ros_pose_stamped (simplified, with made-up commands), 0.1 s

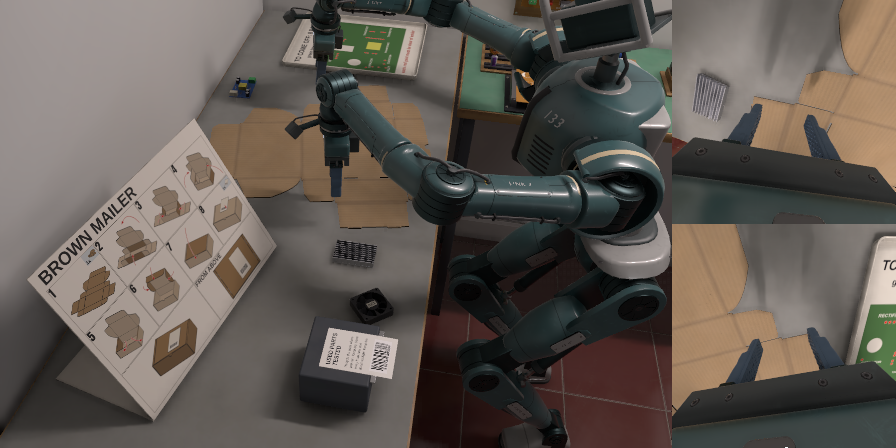R 580 -338 90, 10 -8 -99, 5 -99 9, 63. L 530 66 75, 0 7 -100, 7 -99 -7, 60. Base. Camera 507 1119 946, 1 -73 -69, -100 -3 1
right_pose: {position: {x: 0.5799, y: -0.3376, z: 0.0895}, orientation: {x: 0.997, y: 0.030, z: 0.049, w: 0.044}}
right_gripper: {position: 0.0633}
left_pose: {position: {x: 0.5299, y: 0.0660, z: 0.0754}, orientation: {x: -0.999, y: -0.035, z: -0.002, w: 0.037}}
left_gripper: {position: 0.0597}
base: {forward: 0.0000, left: 0.0000, turn_left: 0.000}

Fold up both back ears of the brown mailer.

right_pose: {position: {x: 0.5816, y: -0.3385, z: 0.0736}, orientation: {x: 0.998, y: 0.031, z: 0.023, w: 0.048}}
right_gripper: {position: 0.0233}
left_pose: {position: {x: 0.5439, y: 0.0644, z: 0.0684}, orientation: {x: -0.999, y: -0.035, z: -0.002, w: 0.037}}
left_gripper: {position: 0.0197}
base: {forward: -0.0001, left: 0.0001, turn_left: 0.000}
